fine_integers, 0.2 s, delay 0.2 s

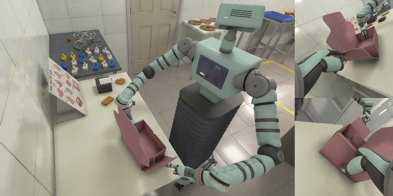R 516 -128 22, 2 11 -99, 9 99 11, 4, tips 12 40 102, 18 55 104, 4 57 104. L 503 254 119, 2 -34 -94, -66 70 -27, 0, tips 28 -66 80, 25 -92 102, 5 -34 54. Base. Camera 830 433 871, -44 -60 -67, -83 56 5
51579,-12755,2198,1370,31216,1790,361,1203,3965,10196,1828,5496,10430,404,5676,10423,50261,25388,11896,10597,-28012,4988,0,2777,-6569,7956,2523,-9195,10212,465,-3388,5367,0,0,0

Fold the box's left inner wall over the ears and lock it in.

51411,-12796,786,1348,31331,1599,0,1683,6237,8887,1683,4106,9966,413,5095,10257,51362,21043,13175,6745,-29728,4566,0,2809,-6511,7979,2476,-9285,10171,424,-3372,5347,-2,15,2
